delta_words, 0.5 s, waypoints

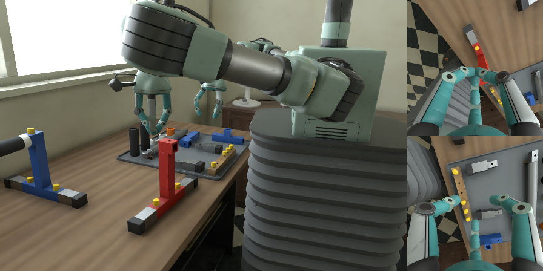R 31 285 1114, -11 97 -23, -42 16 89, 62, tips 0 -39 146, 34 19 147, -33 19 147. L -121 225 724, 0 100 0, -92 0 40, 0, tips 0 7 146, 7 -4 147, -7 -4 146. Base. Camera 1280, 1 32 95, 100 -2 0

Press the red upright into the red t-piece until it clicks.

R right 55 down 44 away 138 tipaway 6 cw 27 tipright 9t500500500i500500500m500500500 L right 26 down 33 away 61 tipaway 0t500497499i495502498m504502498 B500500500
